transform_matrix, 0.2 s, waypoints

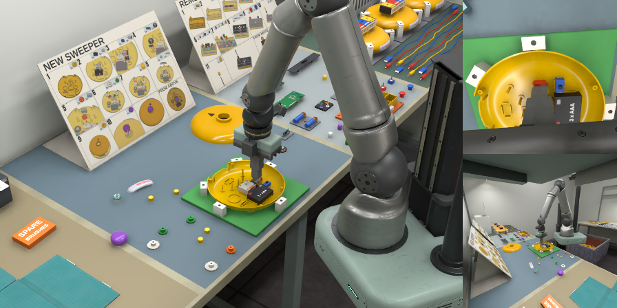R 173 -312 47, 0 0 -100, -53 85 0, 0. Base. Camera 764 989 1112, -30 -76 -58, -93 37 0
matrix: -0.849 -0.528 -0.005 0.173 -0.528 0.849 0.001 -0.312 0.004 0.004 -1.000 0.047; gripper: 0.000
base: 0.000 0.000 0.000

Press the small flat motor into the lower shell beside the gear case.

matrix: -0.849 -0.528 -0.005 0.175 -0.528 0.849 0.002 -0.311 0.003 0.004 -1.000 0.043
